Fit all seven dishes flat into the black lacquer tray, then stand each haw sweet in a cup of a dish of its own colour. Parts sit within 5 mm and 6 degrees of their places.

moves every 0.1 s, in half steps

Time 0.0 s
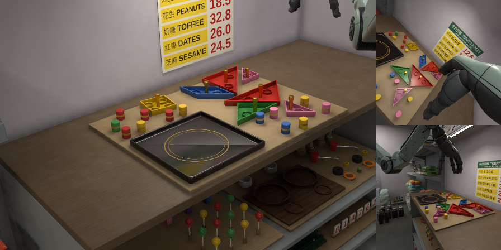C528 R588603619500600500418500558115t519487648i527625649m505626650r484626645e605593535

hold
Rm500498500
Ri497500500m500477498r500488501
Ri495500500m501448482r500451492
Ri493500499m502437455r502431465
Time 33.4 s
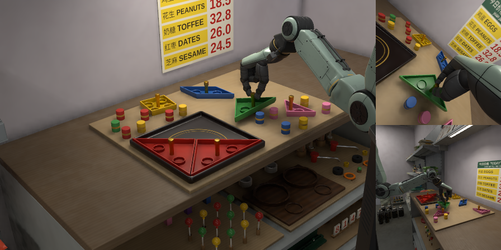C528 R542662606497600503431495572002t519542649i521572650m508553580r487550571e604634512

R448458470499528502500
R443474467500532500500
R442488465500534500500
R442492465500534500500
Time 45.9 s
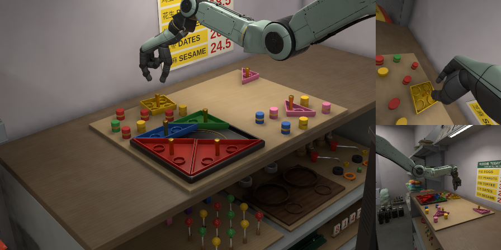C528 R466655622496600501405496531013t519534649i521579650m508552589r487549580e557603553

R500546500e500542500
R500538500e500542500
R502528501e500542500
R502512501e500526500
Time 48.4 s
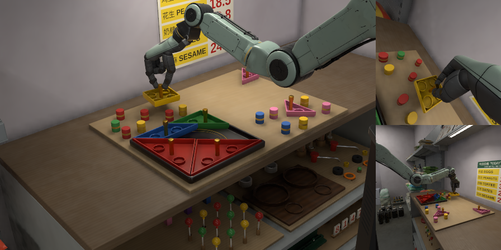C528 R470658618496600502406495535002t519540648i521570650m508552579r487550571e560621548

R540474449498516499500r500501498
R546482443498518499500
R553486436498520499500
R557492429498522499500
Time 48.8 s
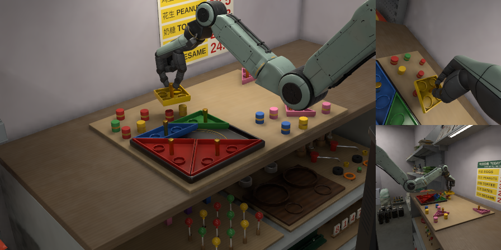C528 R481652604495600502413495549003t519540648i521570650m508553578r487551569e568632537

R560496424499524497500
R563498421499524497500
R563500421498524499500
R563502421498526499500
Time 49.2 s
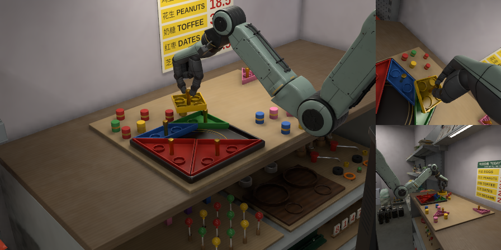C528 R494651587495600504424494564003t519540648i521570650m508553578r487551569e578643523

R562502420498526496500
R560510424498524496500
R555526432499522497500
R544538447498516499500t502507499
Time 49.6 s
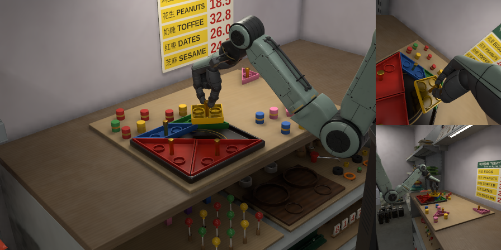C528 R506653572496600504436495576003t519540648i521570650m508553578r487551569e589650509

R523538472498508499500
R507530492
R501516498
hold
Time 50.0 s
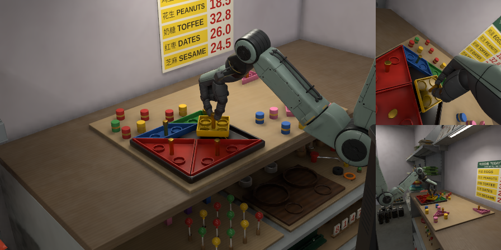C528 R510660567497600504440495580003t520540649i521570650m508553578r487551569e595652505

hold
R500498500
hold
hold
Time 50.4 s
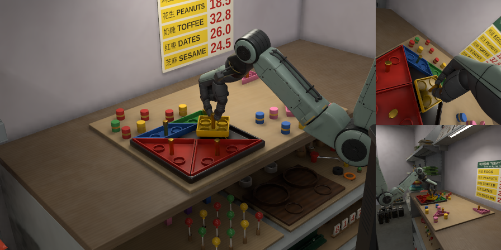C528 R510660567497600503440495580003t520540649i521570650m508553578r487551569e594652505

R499504502498500499500
R499508502497500498500
R499512502
R500514500
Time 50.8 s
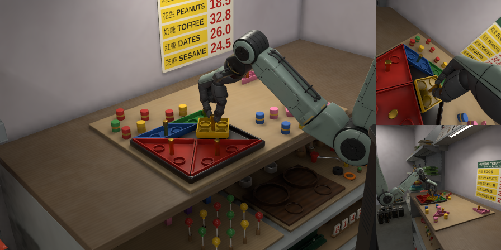C528 R510662567498600502440497580003t520540649i521570650m508553578r487551569e594651505

R501516498
R501516498
R500514500
R500512500t501505499i501495499
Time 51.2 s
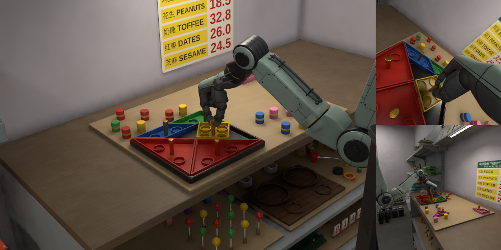C528 R510666567498600502440497580003t520540649i521570650m508553578r487551569e596652504

R500508500t500502500i500498500
R500504500t500499500i500500499
Ri500501500
Rt500499500i500501500
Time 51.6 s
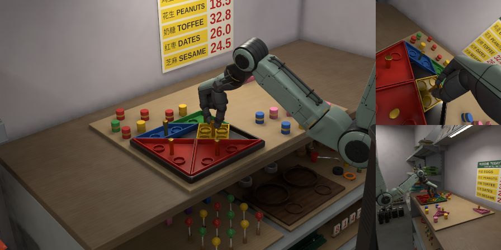C528 R510667567498600502440497580005t520538649i521571650m508553578r487551569e596652504

R500502500t500499500i500501500
Rt500497500i499503500
Rt500496500
Rt500498500i499504500m500500502r500499503
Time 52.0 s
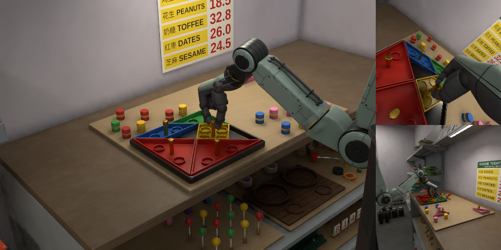C528 R510667567498600502440497580009t520535649i521574650m508553578r487551569e596652504

R500496500t500501500i500501500r500499506
R500484500t500499500i500504500m500497506r500498507
R505470503m500497506r500499506
R525464517m500498505r500499504
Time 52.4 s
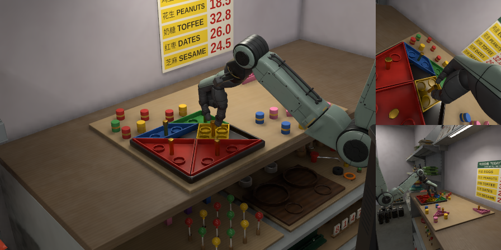C528 R510664567498600502440497580011t520534649i521577650m508551584r487549577e595652504

R548464532m500500503r500500503
R568474546m500501502
R580486553m499501502
R585492558m499501502
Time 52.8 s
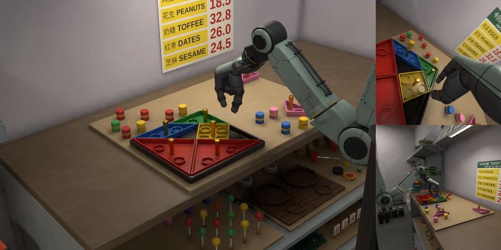C528 R524658576498600502440497580012t520534649i521579650m508551587r487549579e598652506

R586496559501500498500m500501502
R587498557m500501502
R586500556
R585502558503500499500
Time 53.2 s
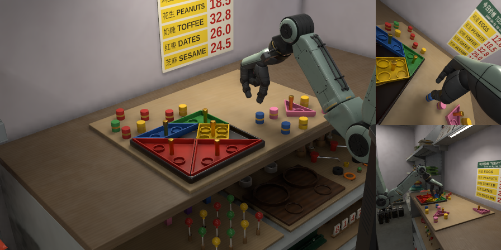C528 R541657587498600502439497580013t520534649i521579650m508552589r487549579e603652508

R585502558
R587502557
R585504558
R578508554
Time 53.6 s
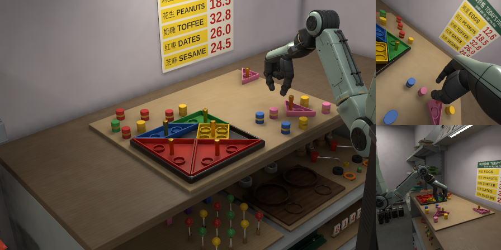C528 R563658602497600503439496579013t520534649i521579650m508552589r487549579e607652512

R568514546500502500500
R543520529
R519522511
R503516502
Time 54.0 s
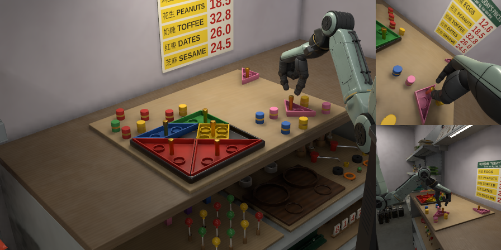C528 R573662609497600503440496580013t520534649i521579650m508552589r487549579e609652514

R498504499503500499500
hold
R500500500
R500502500t500503500i500497500
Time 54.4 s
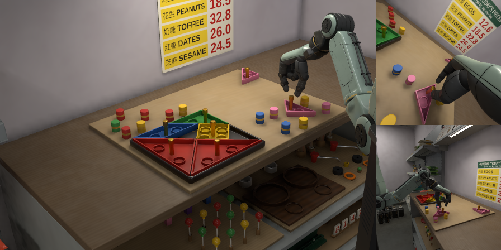C528 R573663609497600504440495580013t520534649i521579650m508552589r487549579e609652513

R500514500t500506500i500494500
R500526500i500494500
R500526500t500506500i501493500
R500518500t500505500i501493500
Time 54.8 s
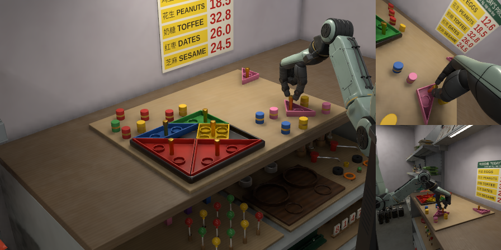C528 R573667609497600504440495580004t520540649i521572651m508552590r487549579e609652511

R500510500t500501499i501497499
Rt501504498i501495498m500500499r500500499
Rt501507497i501493497m500500496r500500496
Rt501507498
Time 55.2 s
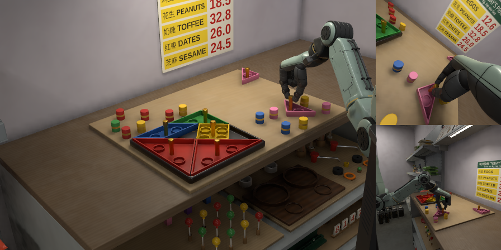C528 R573668609497600504440495580002t520540648i522571650m508552588r487549578e609652510

Rm500500496r500500496
Rm500500496r500500497
R498498499m500500496r500500497
R498486499m500500496r500501497
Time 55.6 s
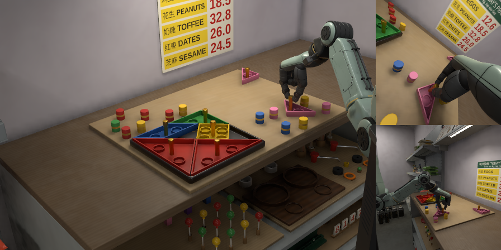C528 R573668609497600504440495580002t520541648i522570650m508553583r487549573e609652510

R494470494
R477456480498500499500m500500497r500501498
R457448462
R441456446498500499500m500501498r500501498
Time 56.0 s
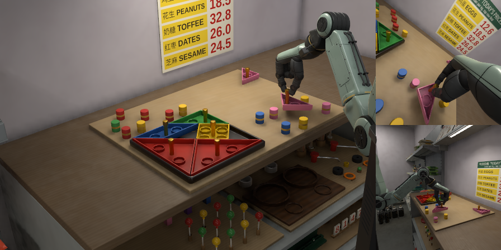C528 R568659604498600503440496580002t520540648i522570650m508553579r487550570e608652512

R433472436
R429486434498500499500
R428492433497500498500
R428496433
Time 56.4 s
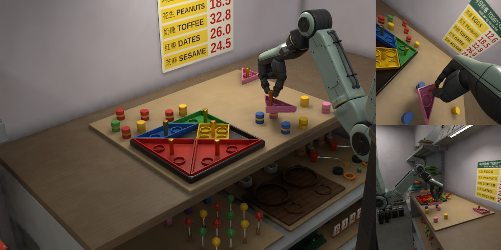C528 R552655590499600502440498580003t520540648i522570650m508554578r487551569e605652508

R428500433
R428502433497500501500
R428502433496500500500
R431508435
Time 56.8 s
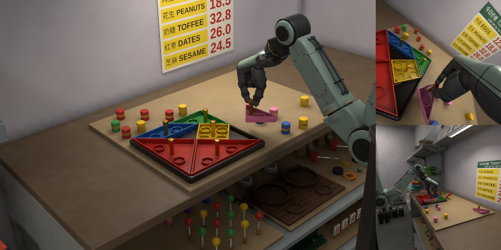C528 R536655575500600501440499580003t520540648i522570650m508554578r487551569e603653504

R438512444498500499500
R459516463
R480518482
R495512493
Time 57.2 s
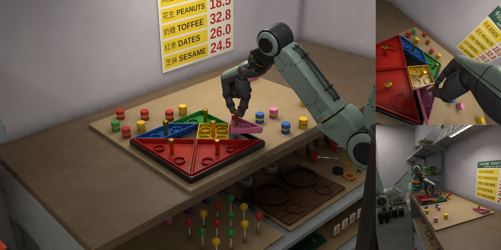C528 R526659566501600500440500580003t520540648i522570650m508554578r487551569e602653502

hold
R500500500
hold
hold
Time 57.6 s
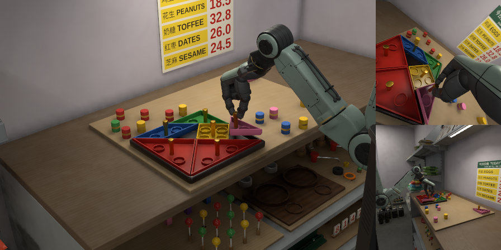C528 R526659566501600500440500580003t520540648i522570650m508554578r487551569e602653501

hold
R500502500503498502500
R500508500505498503500
R500514500503500502500
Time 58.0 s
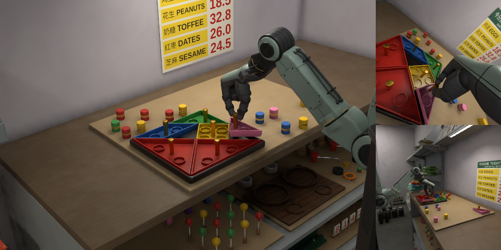C528 R526661566499600502440498580003t520540648i522570650m508554578r487551569e604653500

R500518500
R500520500
R500520500
R500516500
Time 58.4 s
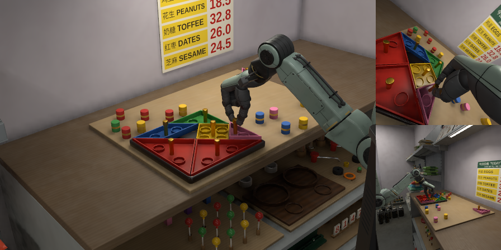C528 R526665566499600503440497580003t520540648i522570650m508554578r487551569e606653498

R501514498t501505499i500495499
R500510500t500502500i500498500
Rt500499500i500501500
R500502500
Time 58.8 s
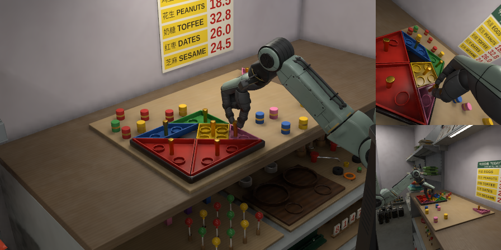C528 R526666566499600503440497580005t519539649i521571650m508554578r487551569e607653497

hold
Rt500499500i500501500
Rt500497500i499503500
Ri500503500
Ri500504500m500500502r500499502
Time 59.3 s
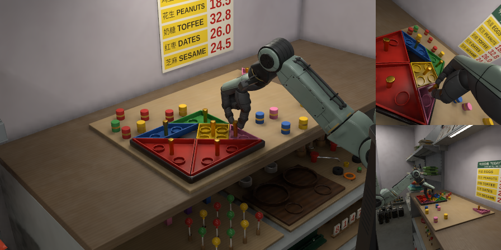C528 R526667566499600503440497580008t519536649i521574650m508554578r487551569e607653497

R502498501t500501500i500502500r500498506
R502484501t500498500i499504500m500497506r500498507
R500470504m500498506r500499507
R505464528500496500500m500500503
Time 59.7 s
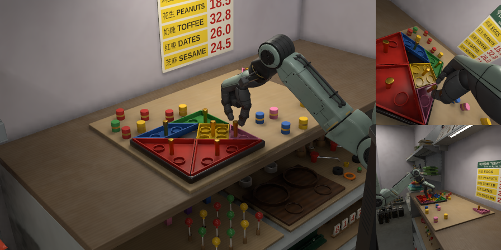C528 R526663566499600503440497580011t519535649i521578650m508551584r487548577e606653498

R509466556500492500500m500500503r500500503
R512476580500488500500m500500503
R514486596500488500500
R518492602500486500500m500501502
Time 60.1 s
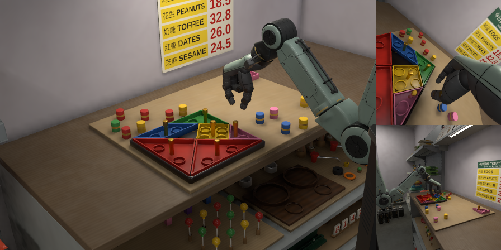C528 R529658582499600502434498575012t519534649i521579650m508551587r487548579e599652509

R518496602502486501500m500501502
R517498599502486501500m500501502
R517498599502486501500
R516500601502488501500
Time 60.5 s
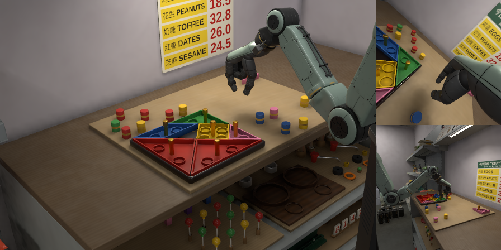C528 R533657605498600502425497566013t519534649i520579650m508552589r487548579e595647524

R516500601502488501500
R517500599502486501500
R517500599502486501500
R516500601502486501500
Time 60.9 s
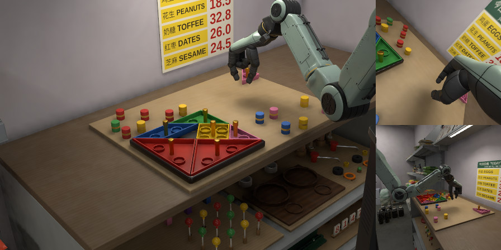C528 R537658628498600502419497558013t519534649i520579650m508553589r487548579e593640541

R517498599502486501500
R516500597502488501500
R515500591502488501500
R512502583502488501500
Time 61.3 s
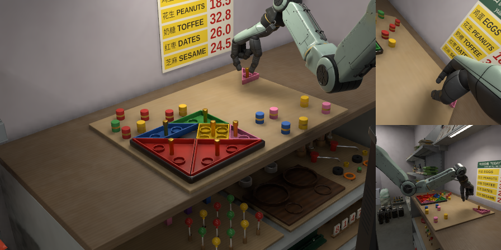C528 R540658647497600501414497550013t519534649i520579650m508553589r487548579e594628559

R509502572502490501500
R509502565502492501500
R508504558502494501500
R507508548503494499500
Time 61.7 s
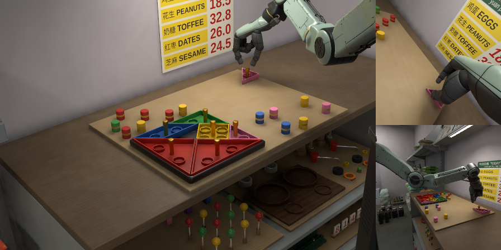C528 R543658664496600501410496543013t519534649i520579650m508553589r487548579e594614572

R503508543503494499500
R503508539502494501500
R503516527
R502522513
